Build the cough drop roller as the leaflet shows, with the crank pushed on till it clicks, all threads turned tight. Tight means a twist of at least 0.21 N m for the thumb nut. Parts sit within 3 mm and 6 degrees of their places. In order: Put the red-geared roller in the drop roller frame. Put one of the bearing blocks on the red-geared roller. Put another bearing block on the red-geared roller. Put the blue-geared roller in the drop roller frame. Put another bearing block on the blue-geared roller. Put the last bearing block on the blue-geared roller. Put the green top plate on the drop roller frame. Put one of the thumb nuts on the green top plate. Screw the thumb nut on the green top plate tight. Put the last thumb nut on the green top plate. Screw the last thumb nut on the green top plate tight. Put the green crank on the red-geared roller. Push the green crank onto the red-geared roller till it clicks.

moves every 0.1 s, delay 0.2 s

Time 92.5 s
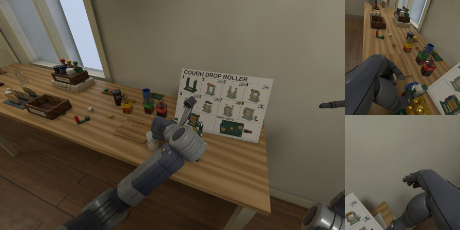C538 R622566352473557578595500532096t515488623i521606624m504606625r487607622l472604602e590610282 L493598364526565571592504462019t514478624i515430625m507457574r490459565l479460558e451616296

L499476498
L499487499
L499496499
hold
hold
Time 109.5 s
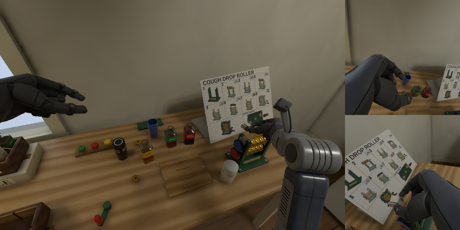C538 R570592353461563568587499550008t515531624i515563625m507545563r490542556l478541551e563630269 L449544319572557538547500412018t515476624i515430625m507457574r490460566l478461560e387581289

R546504509500514499500
R535511506500511499500
R518518502
R505517500501502500500
R500508499
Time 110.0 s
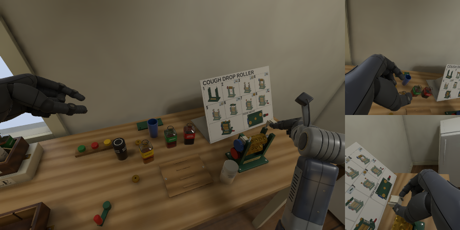C538 R592597358477563574595499531008t515531624i515563625m507545563r490542556l478541551e564630269 L449544319572557538547500412018t515476624i515430625m507457574r490460566l478461560e387581289

hold
R500500499
hold
R500501499
R499504498
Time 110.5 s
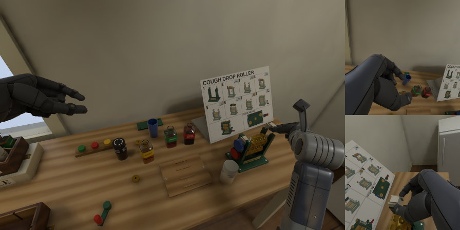C538 R592599358477563575595499530008t515531624i515563625m507545563r490542556l478541551e563631267 L449544319572557538547500412018t515476624i515430625m507457574r490460566l478461560e387581289

R499507498500500501500
R500507499
R501507499
R501508499500500499500
R501509499501500498500t500519494
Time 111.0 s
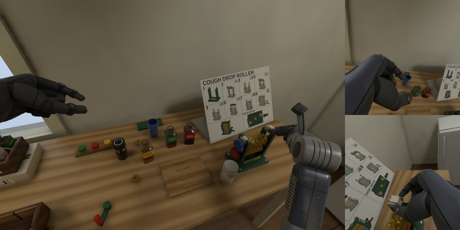C538 R591603358477563574595499530008t515531624i515563625m507545563r490542556l478541551e562632265 L449544319572557538547500412018t515476624i515430625m507457574r490460566l478461560e387581289

R500510499501500498500
R501509499
R501507499
R501505499
hold
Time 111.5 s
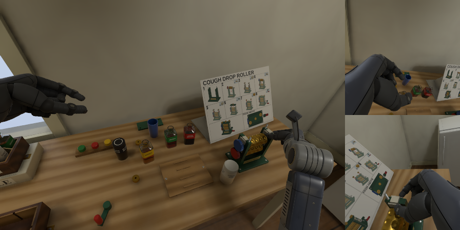C538 R591607358478563575595497530008t514531624i515563625m507545563r490542556l478541551e559634260 L449544319572557538547500412018t515476624i515430625m507457574r490460566l478461560e387581289

hold
Rt501510497i502491497 Lt500502500i500498500
Rt500499500i500499500
Rt500498500i500501500 Lt500502500i500498500
Rt500497500i500503500
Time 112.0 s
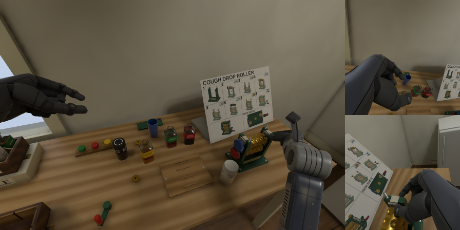C538 R592608358478563575595497530010t515530624i515564625m507545563r490542556l478541551e559634260 L449544319572557538547500412020t515478624i515429625m507456574r490460566l478461560e387581290

Rt499497500i500504500
Rt500494500i500505500m500499503r500499502l500499502
Ri500503500m500499506r501497503l500499504
Rt500494500r500499506l500499503
R501494495t499495500m500500506r500499504l501499505 L501505504e498507494
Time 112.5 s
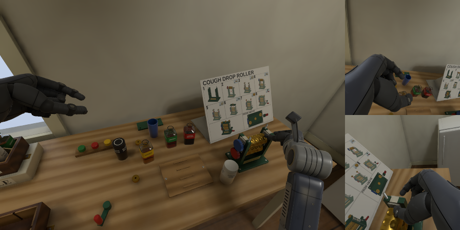C538 R592608358478563575595497530016t515526624i515569625m507544566r490541558l478541553e559634260 L449544319572557538547500412021t515479624i515428625m507456574r490460566l478461560e387581289

R504485487m500500502 L502514514500501501500e494516484
R506477479t500500501m500500502r500500502l501499504 L502523524e493523475
R506474475t500502500m500500502r500500502l500500502 L503529531499501501500e494526474
R505479469r500500502 L503533534499502502500e502528481
R503489459m500500502r500500502 L503535536500502502500e511531489
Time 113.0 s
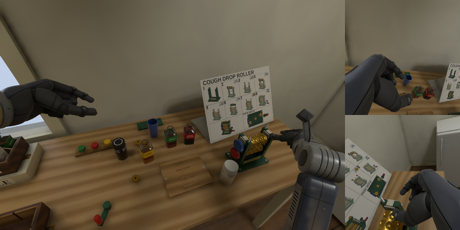C538 R594598348478562575595497530019t515523624i515570625m507544571r490540564l478539559e562633262 L450555331572559536545499411021t515479624i515428625m507456574r490460566l478461560e384590281

R501496456m500500502r500500502 L504535537500501502500
R499499463l501500500 L504535537500501502500e521530500
R499500475 L504535537500502502500e522527501
R500500489 L504536537499502502500e519521500
L504535537499501502500e515516500
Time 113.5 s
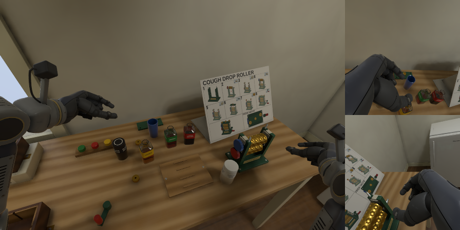C538 R594596331478562575595497530018t515524624i515570625m507544574r490540566l479539559e559635255 L452573350572562533541500409021t515479624i515428625m507456574r490459566l478461560e393606278

L504535537500501502500e514512501
L504535537500501502500
L504535537500501502500
L504535537499501502500
L504535537499501503500
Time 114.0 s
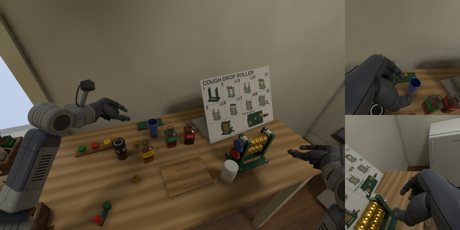C538 R594596330478563575595497530018t515524624i515570625m507544574r490540566l479539559e559635255 L454593370570565529538500408021t515479624i515428625m507456574r490459566l478461560e400613279

L504535537500501503500e508498512
L503535537500502502500e507496513
L503535537500502502500e509495516
L504534537500501502500
L504533536499501502500
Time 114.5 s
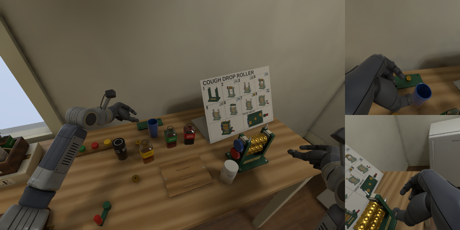C538 R594596330478563575595497530018t515524624i515570625m507544574r490540566l479539559e559635255 L456613391569568525535500406021t515479624i515428625m507456574r490459566l478461560e405611286

L503532535
L503527530500501501500
L503520522
L501511513500500501500
hold
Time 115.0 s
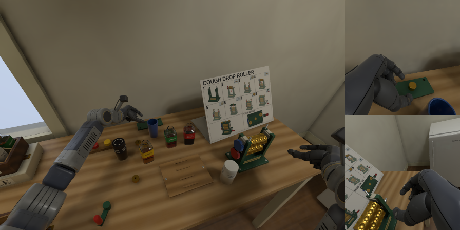C538 R594596330478563575595497530018t515524624i515570625m507544574r490540566l479539559e559635254 L457629408568570522532499405021t515479624i515428625m507456574r490459566l478461560e412607296

L500500500
hold
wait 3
R499500499
hold
hold
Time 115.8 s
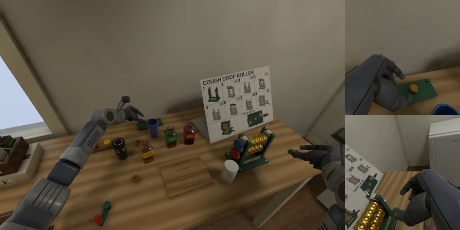C538 R594596330478563575595497530018t515524624i515570625m507544574r490540566l479539559e559635254 L457630410567571523532500405021t515479624i515428625m507456574r490459566l478461560e413606297

hold
L505507501
L511515503
L513515503
L511512503
L508508502
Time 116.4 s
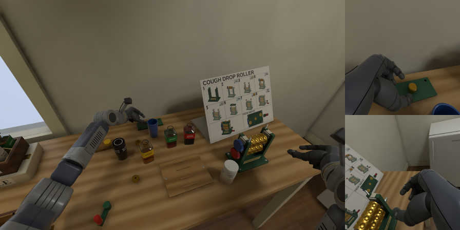C538 R594596330478563575595497530018t515524624i515570625m507544574r490540566l479539559e559635254 L461635411567571522532499405021t515479624i515428625m507456574r490459566l478461560e416607298

L506505500
hold
L501500499
hold
hold
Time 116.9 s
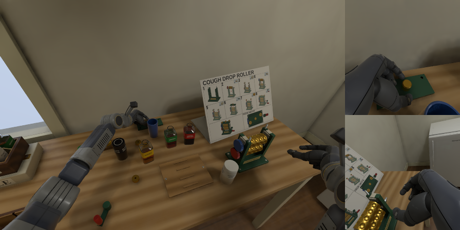C538 R594596330478563575595497530018t515524624i515570625m507544574r490540566l479539559e559635254 L464638412567571523532499405021t515479624i515428625m507456574r490459566l478461560e418607299

Lt501496500i500504500
Lt501495500
Lt500495500i500505500
Lt500496500i500505500
Lt500497500i500505500
Lt500497500i500505500
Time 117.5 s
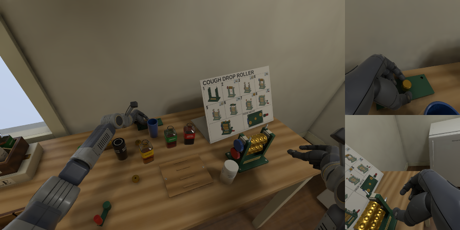C538 R594596330478563575595497530018t515524624i515570625m507544574r490540566l479539559e559635254 L464638412567571523532500405013t515473624i515433625m507456574r490459566l478461560e418607299

Lt500496500i500505500
Li499500500
Lt500499500i500502500
Lt501486496i503516495m500500498r500500499l501500499
Lt503473489i506530487m500500497r500500497l501500497
Lt504464482i507537480m500500497
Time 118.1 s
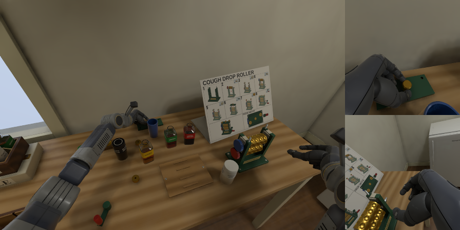C538 R594596330478563575595497530018t515524624i515570625m507544574r490540566l479539559e559635254 L464638412567571523532500405008t515470624i515438626m507456574r490460566l479461559e418607299

L500498499i507535481m500500497r500500497l501500497
L500495499t504464482i507536480m500500497r500500497l501499497
L499490499t504464483m500500497e496494502
L496483498501501500500t505465483i507537480m500500497r500500497l500500498
R500500498 L494479497m500500497l500500498
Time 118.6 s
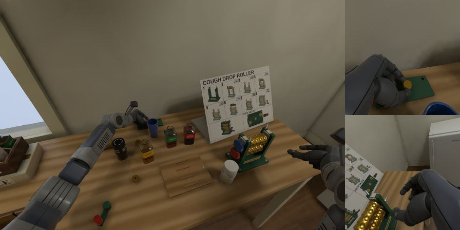C538 R594596330478563575595497530018t515524624i515570625m507544574r490540566l479539559e559635254 L463636412567571522532500405005t514468624i516439625m507456568r490460561l479460554e418607299

L493480496500500500500m500500497r500499497l500500498
L494484496
L496491498m500500497r500499498l500499499
hold
hold
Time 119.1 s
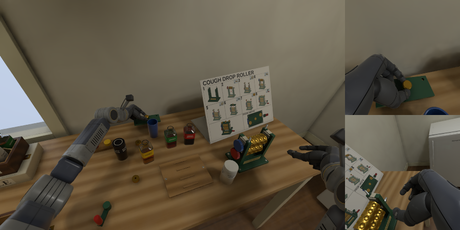C538 R594597330478563575595497530018t515524624i515570625m507544574r490540566l479539559e558635254 L461629411567571522532500405005t514468624i516439625m507456565r490459558l479460552e414605299

Li507536480m500499499r499499499l500499499
L500496498
L500483498
L500468499
L500456499
L500448499500499499500t507464482r500499499e492478511
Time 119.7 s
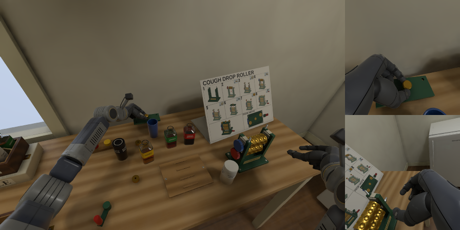C538 R594597330478563575595497530018t515524624i515570625m507544574r490540566l479539559e558635254 L461622411567571522532500405006t514468624i516439625m507455562r490458556l478458551e414603300

L500445498e492474512
L501445497e495474512
L508447495e499475512
L519453490500499500500e502478511
L532467484500499499500
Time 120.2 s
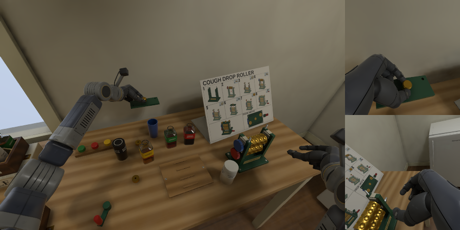C538 R594596330478563575595497530018t515524624i515570625m507544574r490540566l479539559e559635254 L462593410567570523533500406006t515468624i516439625m507455562r490457556l478458551e410590305

L543481479
L548492477
L548497476499499500500e514501506
L548499475e515500507
L548499476e519500508
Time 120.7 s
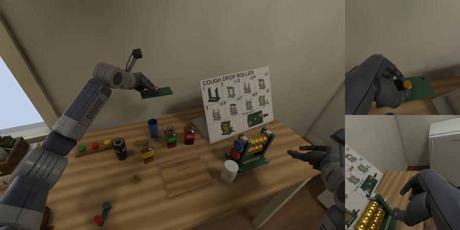C538 R594597330478563575595497530018t515524624i515570625m507544574r490540566l479539559e558635254 L485584399568570524534499406006t515468624i516439625m507455562r490457556l478458551e416588309

L549499476500500499500e522500508
L549499476e524499508
L548499475500499499500e526497508
L548499475e529496508
L548499476e532494508
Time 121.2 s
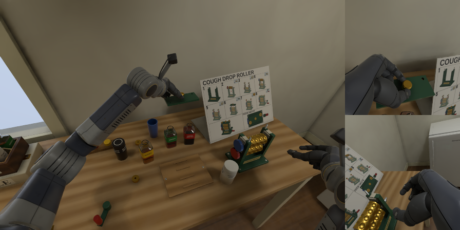C538 R593596330478563575595497530018t515524624i515570625m507544574r490540566l479539559e558635254 L509583388568569524535498406006t515468624i516439625m507455562r490457556l478458551e428587313

L548500476e534495506
L547501476e535495504
L547502476500499499500e536493503
L547503476
L547504476
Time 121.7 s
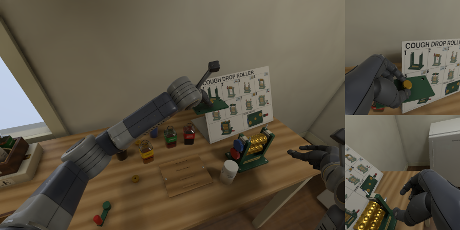C538 R593597330478563575595497530018t515524624i515570625m507544574r490540566l479539559e558635254 L539585374568569525536498407006t515468624i516439625m507455562r490457556l478458551e446584316

L547504476500499500500
L547503476t507464482e541491493
L546504476500500499500e539491491
L543505477500500499500e539493488
L530512483e527497490
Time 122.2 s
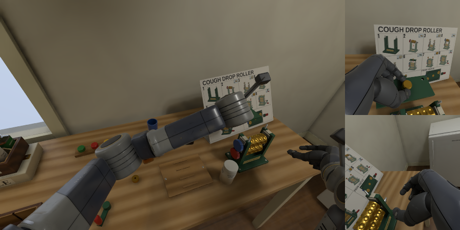C538 R593597330478563575595497530018t515524624i515570625m507544574r490540566l479539559e558635254 L566587361568569525537497407006t516468624i516439625m507455562r490457556l478458551e468581313

L516517490
L505512496
hold
hold
hold
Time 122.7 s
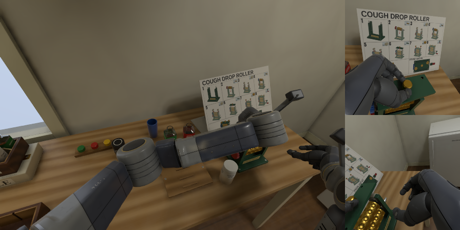C538 R593597330478563575595497530018t515524624i515570625m507544574r490540566l479539559e558635254 L575594356568568526538497407006t517468624i516439625m507455562r490457556l478458551e476581310

hold
hold
L498498499t504465483
L497498499
hold
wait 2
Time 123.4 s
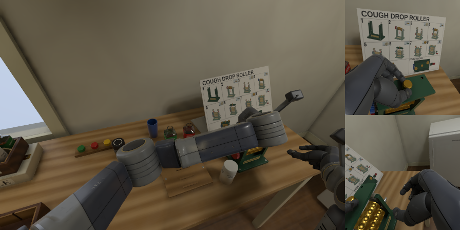C538 R593597330478563575595497530018t515524624i515570625m507544574r490540566l479539559e558635254 L575593356568568525538497407006t517468624i516439625m507455562r490457556l478458551e476581310

L498500499502503501500
L497501500504505502500
L496501500505506503500
L497500499504505502500
L498500499
